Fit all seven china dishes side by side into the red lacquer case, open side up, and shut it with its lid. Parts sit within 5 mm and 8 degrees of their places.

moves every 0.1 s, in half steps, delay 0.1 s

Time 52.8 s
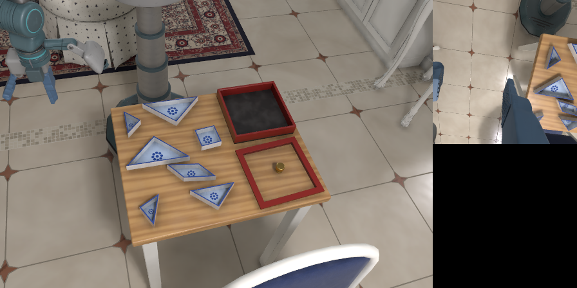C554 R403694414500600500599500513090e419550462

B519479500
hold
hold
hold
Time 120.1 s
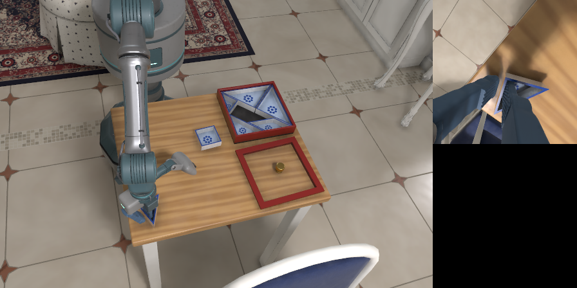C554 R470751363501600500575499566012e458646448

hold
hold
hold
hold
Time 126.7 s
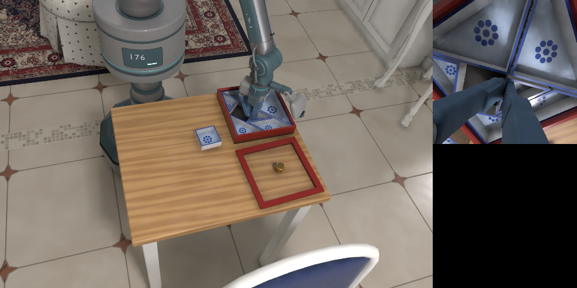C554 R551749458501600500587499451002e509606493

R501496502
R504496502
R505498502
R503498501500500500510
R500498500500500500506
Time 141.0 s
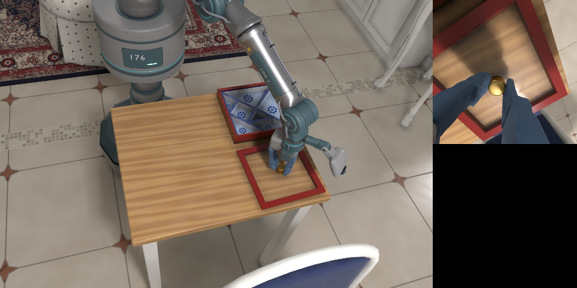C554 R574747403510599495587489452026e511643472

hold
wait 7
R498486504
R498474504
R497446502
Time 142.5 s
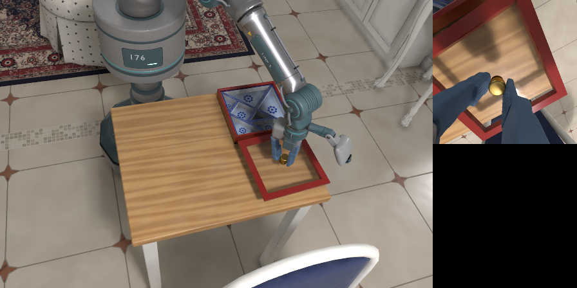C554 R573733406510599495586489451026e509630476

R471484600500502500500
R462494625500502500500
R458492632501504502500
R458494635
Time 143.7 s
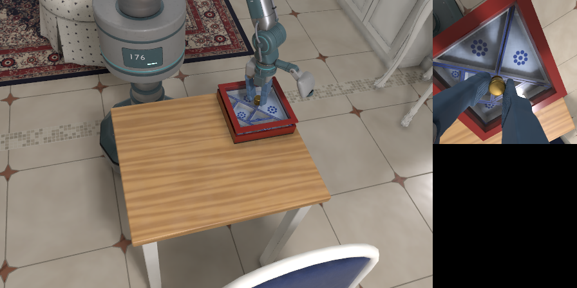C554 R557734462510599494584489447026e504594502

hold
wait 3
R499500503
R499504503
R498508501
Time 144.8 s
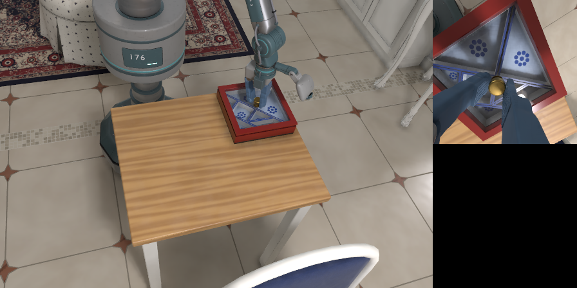C554 R557737462510599495584489447026e505596501

R498508501
R498506501
R498506501
R498496501
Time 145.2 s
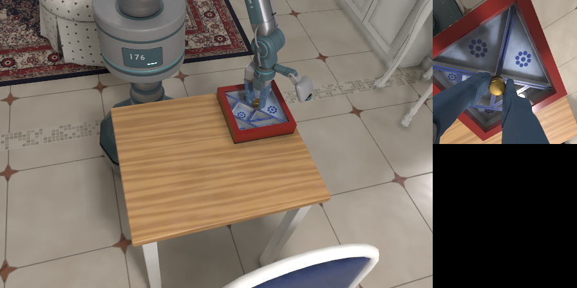C554 R557738462509599495584489447026e506597500

hold
hold
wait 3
R498496501500500500520
R498498501
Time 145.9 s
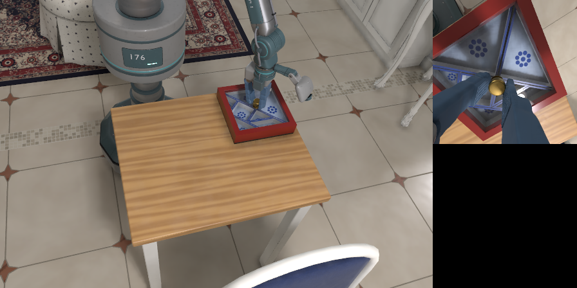C554 R557738462509599495584489447026e506597501

hold
R500498500
hold
hold
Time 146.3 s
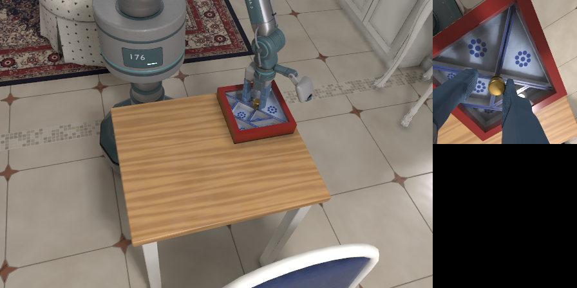C554 R557738461509599495584489447046e506597500

hold
R499494503
R501492502
R500488500
R500480500
R497456502
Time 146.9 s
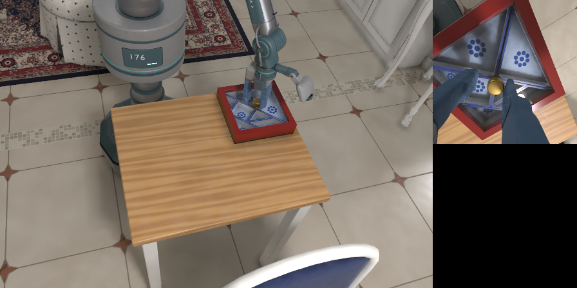C554 R558737461509599495584489447046e505596501

R493432507
R476416518502500503500
R457414533504500509500
R444412543506500513500
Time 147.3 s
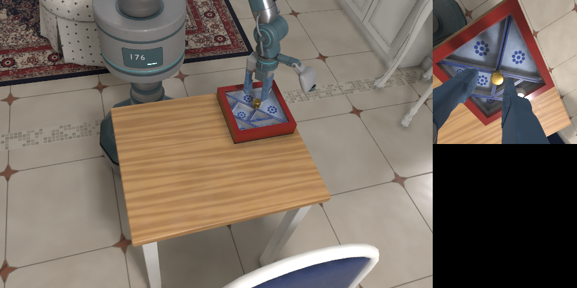C554 R555724463508600496584491447046e498587507

R442414547508500512500
R454424536506502510500
R472442520
R489466509502500503500
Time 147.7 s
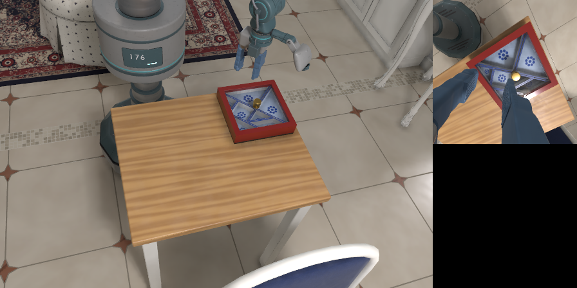C554 R545708471501600499584498446046e488578515

hold
hold
hold
hold
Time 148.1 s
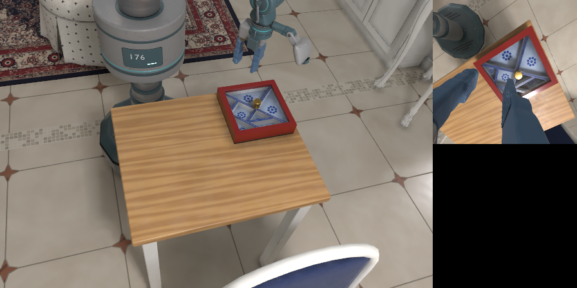C554 R545705471500600500584500446046e488577515

hold
hold
hold
hold
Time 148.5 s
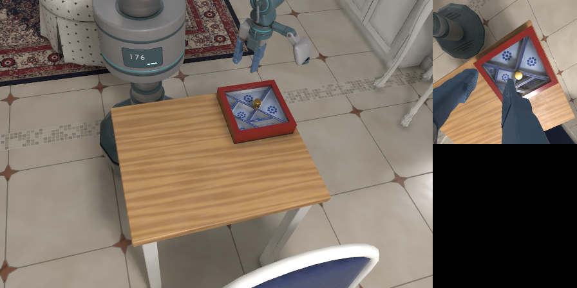C554 R545705471500600500584500446046e488577515

hold
hold
hold
hold
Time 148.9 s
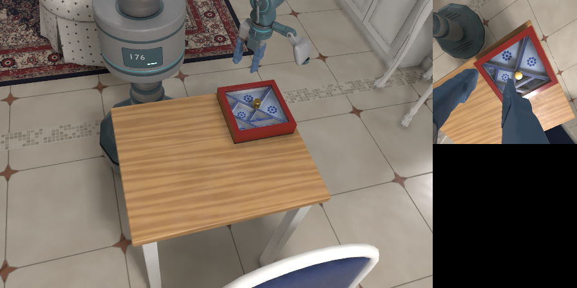C554 R545705471500600500584500446046e488577515

done
